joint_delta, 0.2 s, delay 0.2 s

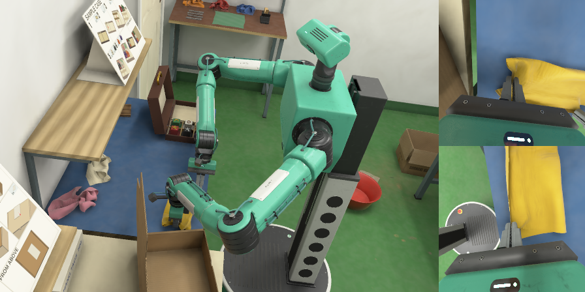R joints 82 15 -114 108 -110 48 9, 432 74 802, 0 34 -94, 100 2 0, 2. L joints 73 56 -101 111 72 -68 59, 498 271 793, 1 -5 -100, 1 -100 5, 4. Torso joints 646. Base. Camera 417 1350 2007, -3 -79 -61, -99 -6 13

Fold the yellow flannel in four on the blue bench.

R507516497492523492467502 L498499498497497500500501 B500500500
